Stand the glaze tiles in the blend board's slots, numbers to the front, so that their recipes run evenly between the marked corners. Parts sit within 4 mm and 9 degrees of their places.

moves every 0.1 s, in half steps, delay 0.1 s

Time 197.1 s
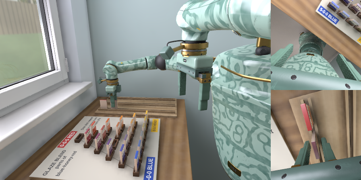C518 R468606511501600501519499598028e540544516 L541549377500600500479500598110e555496307

R500498500500500500472
hold
hold
hold
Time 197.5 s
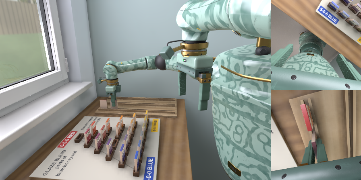C518 R468606511501600501519499598007e540544515 L541549377500600500479500598110e555497307

R502496498
R502484500
R502468500500502500500
R502448500500510500500
R501432496500518500500
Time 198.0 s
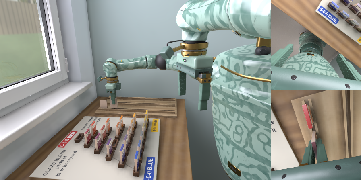C518 R468601511501600501521499598007e540543516 L540549377500600500479500598110e555497307

R504424479500526500500
R505426458500532500500
R508444433500536500500
R508468414500536498500e486486493
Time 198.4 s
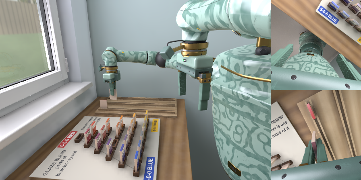C518 R469586505500600501541499591007e540540516 L541549377500600500479500598110e555497307

R509484408500536498500e488488490
R511494406498536500500
R513498405498534500500
R512500403498534500500
